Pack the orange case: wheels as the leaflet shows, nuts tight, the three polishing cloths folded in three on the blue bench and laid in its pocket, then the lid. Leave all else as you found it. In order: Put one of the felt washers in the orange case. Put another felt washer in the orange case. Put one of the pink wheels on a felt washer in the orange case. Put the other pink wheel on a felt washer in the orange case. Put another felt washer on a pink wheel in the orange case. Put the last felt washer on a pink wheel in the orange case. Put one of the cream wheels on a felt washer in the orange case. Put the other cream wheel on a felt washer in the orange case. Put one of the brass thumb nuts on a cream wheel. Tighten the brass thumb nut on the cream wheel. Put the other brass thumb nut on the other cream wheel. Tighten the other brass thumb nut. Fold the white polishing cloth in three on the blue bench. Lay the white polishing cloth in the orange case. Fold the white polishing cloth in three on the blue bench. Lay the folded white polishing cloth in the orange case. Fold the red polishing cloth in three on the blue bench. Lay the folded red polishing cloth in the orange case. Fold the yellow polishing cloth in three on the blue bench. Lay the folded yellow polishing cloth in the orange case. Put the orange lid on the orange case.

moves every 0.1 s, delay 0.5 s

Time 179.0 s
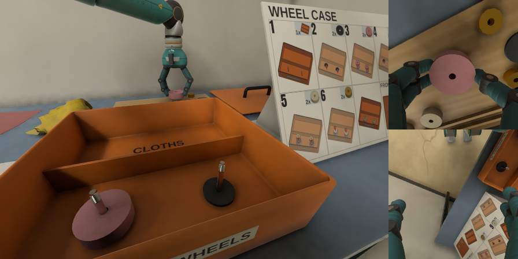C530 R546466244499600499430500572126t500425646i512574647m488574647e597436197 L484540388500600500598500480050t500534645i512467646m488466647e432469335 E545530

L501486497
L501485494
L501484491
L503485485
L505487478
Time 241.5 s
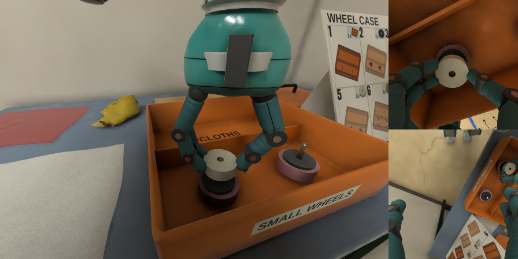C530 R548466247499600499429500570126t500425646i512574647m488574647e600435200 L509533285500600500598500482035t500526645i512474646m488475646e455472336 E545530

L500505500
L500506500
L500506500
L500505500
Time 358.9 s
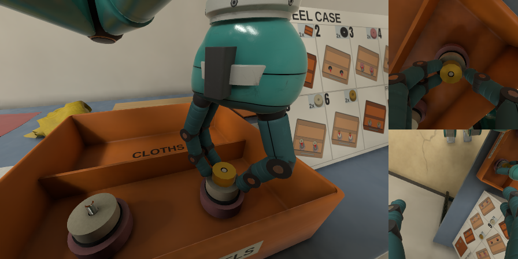C530 R545466244499600499430500572126t500425646i512574647m488574647e595435196 L508533280501600500576500435029t500524646i512478646m488477647e456487332 E545530

Lt500471485i500523491m500523490
Li500522490
Li500523490m500523490
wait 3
L500499500500501500500
L500499500500503500500
L500499501500504500500
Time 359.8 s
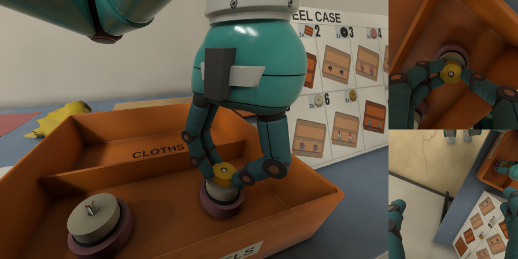C530 R545466244499600499430500572126t500425646i512574647m488574647e595435196 L508534280500600500576500434019t500518645i512481646m488482646e456487332 E545530

L500499501500505500500
L501499500500505500500
L501499500500504500500
L501499500500504500500
L501499500500505500500
L501499501500504500500m500521491
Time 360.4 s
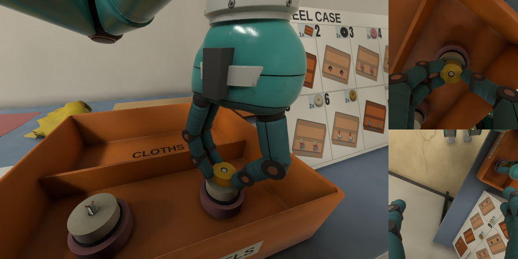C530 R545466244499600499430500572126t500425646i512574647m488574647e595435196 L508534280500600500572500431019t500518645i512481646m488483646e456487332 E545530

L501499501500503500500
hold
L501499501500502500500
hold
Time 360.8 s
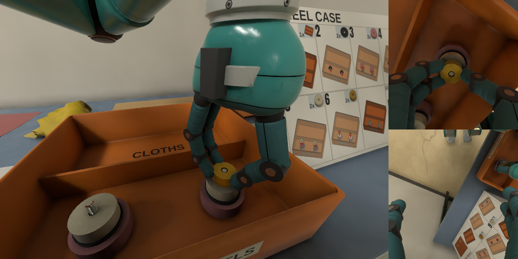C530 R545466244499600499430500572126t500425646i512574647m488574647e595435196 L508534280500600500568500426018t500518645i512481646m488483646e456487332 E545530

L501499501500502499500
L501499501500502499500
L502499501500502500500
L502499501500503500500
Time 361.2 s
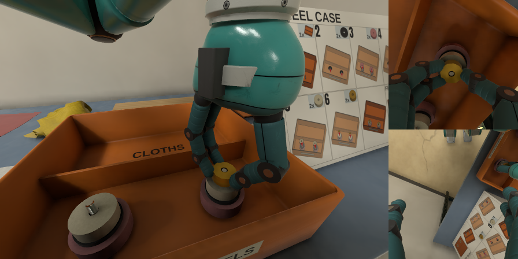C530 R545466244499600499430500572126t500425646i512574647m488574647e595435196 L507534280500600500565500424018t500517645i512481646m488484646e456486332 E545530

hold
L501499501500502500500
L502499501500502500500
L502499501500502500500
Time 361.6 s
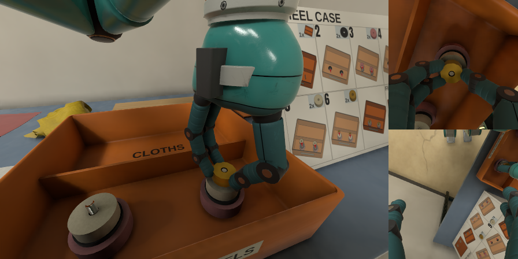C530 R545466244499600499430500572126t500425646i512574647m488574647e595435196 L507534280500600500564500423018t500518645i512481646m488484646e456486332 E545530

L502499501500503499500
hold
L502499501500502500500
L502499501500502500500i500524490m500519492
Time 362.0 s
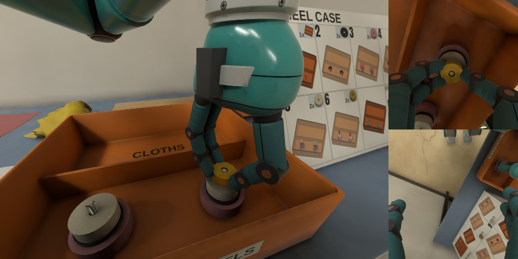C530 R545466244499600499430500572126t500425646i512574647m488574647e595435196 L507534280500600500562500421018t500518645i512481646m488484646e456486332 E545530

L502499501500502500500
L502499501500503500500
hold
L502499501500502499500
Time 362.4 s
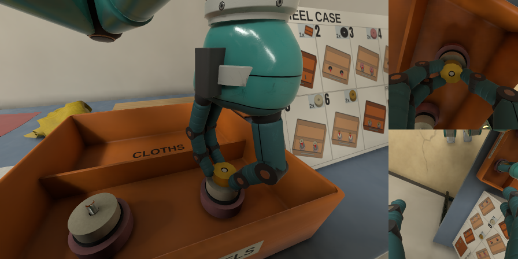C530 R545466244499600499430500572126t500425646i512574647m488574647e595435196 L507534280500600500560500420018t500517645i512481646m488484646e456486333 E545530

L502499501500502499500
L502499501500503500500
hold
L502499500500502499500
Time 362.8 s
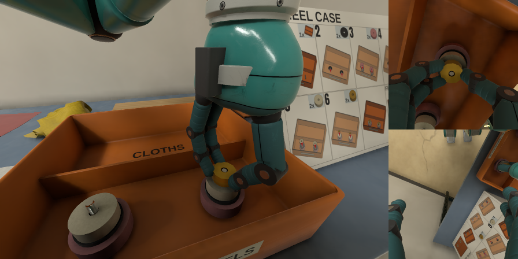C530 R545466244499600499430500572126t500425646i512574647m488574647e595435196 L507534280500600500558500419018t500517645i512481646m488484646e456486333 E545530

L502499501500503499500
L500500500500500501500
hold
L501500500500500500500
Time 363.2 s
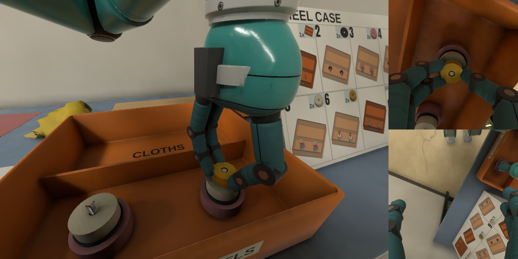C530 R545466244499600499430500572126t500425646i512574647m488574647e596435196 L507534280500600500556500417018t500517645i512481646m488484646e456486333 E545530

hold
hold
L501500501500503500500
L501500501500504500500
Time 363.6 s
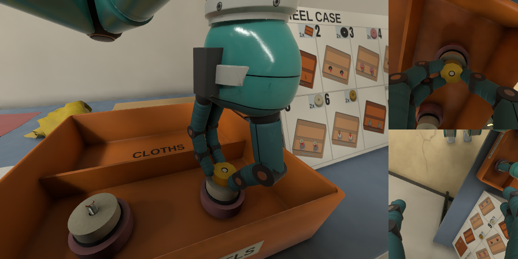C530 R545466244499600499430500572126t500425646i512574647m488574647e596435196 L507534280500600500556500417018t500517645i512481646m488484646e456486332 E545530

L501500500500505500500
L501500500500506500500
L501500500500506500500i500525489
L501500500500505500500
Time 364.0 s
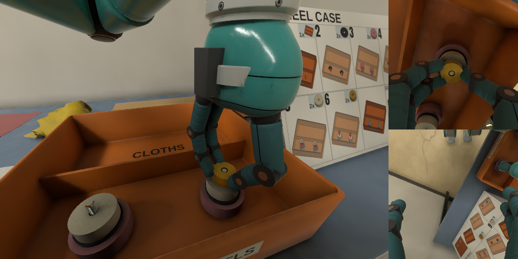C530 R545466244499600499430500572126t500425646i512574647m488574647e595435196 L507534280499600500556500417018t500517645i512480646m488484646e456486332 E545530

L501500501500504500500
L501500501500503500500
L501500500500503500500
hold
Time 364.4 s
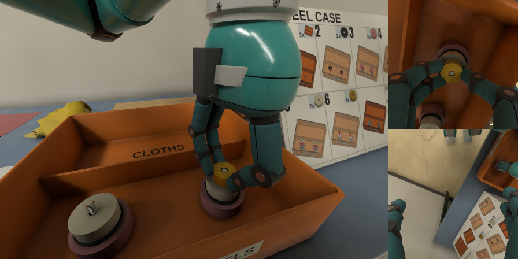C530 R545466244499600499430500572126t500425646i512574647m488574647e595435196 L507534280499600500551500414018t500517645i512480646m488485646e456486333 E545530

L501500501500503500500
hold
L501500500500503500500
hold
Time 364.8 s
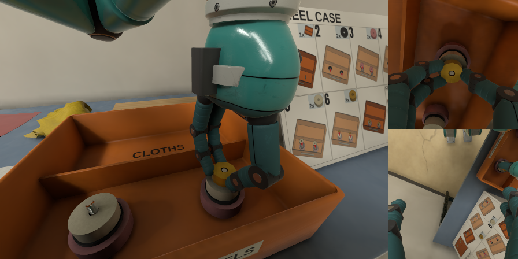C530 R545466244499600499430500572126t500425646i512574647m488574647e595435196 L507534280499600500547500412018t500517645i512480646m488485646e456486333 E545530

L501500501500503499500
Lm500517493
L501500500500503500500
hold
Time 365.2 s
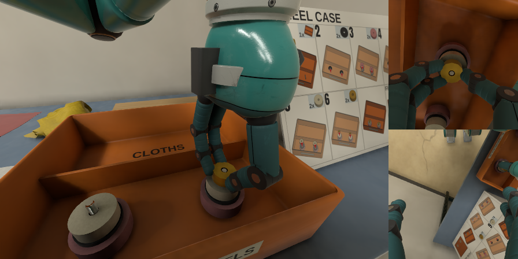C530 R545466244499600499430500572126t500425646i512574647m488574647e595435196 L507534280499600500545500411017t500517645i512480646m488485646e456486333 E545530

L502500501499503500500
hold
L501500500500503500500
hold
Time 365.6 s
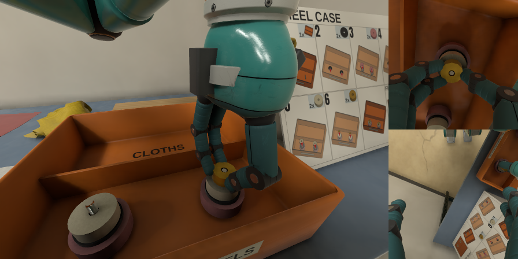C530 R545466244499600499430500572126t500425646i512574647m488574647e595435196 L507534280500600500543500410017t500517645i512480646m488485646e456486333 E545530

L502500500500503500500i500526488
hold
L501500501500504499500
L502500501500505499500
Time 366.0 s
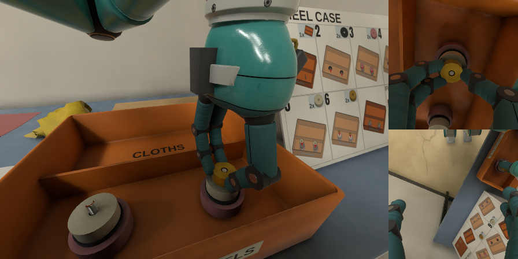C530 R545466244499600499430500572126t500425646i512574647m488574647e595435196 L507534280499600499541500409017t500517645i512480646m488485646e455486333 E545530

L502500500500505500500
hold
L502500500500503500500
L502500500500503500500
